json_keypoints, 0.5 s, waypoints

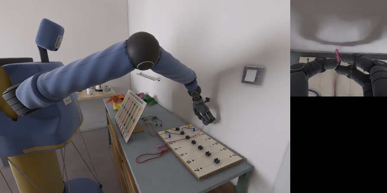R 1038 -109 122, 45 11 -88, 23 -97 -1, 1, tips 0 -15 159, 15 13 160, -15 4 159. Base. Camera 519 -889 566, 13 95 -29, 99 -14 -1
{"arm": {"points": [984.2, -122.8, 227.9, 1036.1, -99.2, 121.8, 1040.8, -119.2, 121.7], "thumb": [0.0, -14.5, 158.5], "index": [15.2, 12.8, 159.7], "middle": [-15.2, 4.2, 159.2]}, "base": [0.0, 0.0, 0.000]}

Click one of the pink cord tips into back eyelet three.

{"arm": {"points": [959.6, -84.8, 205.8, 1006.8, -59.3, 98.0, 1000.9, -77.7, 92.9], "thumb": [0.0, -13.6, 157.6], "index": [15.2, 10.6, 158.7], "middle": [-15.2, 4.2, 159.3]}}
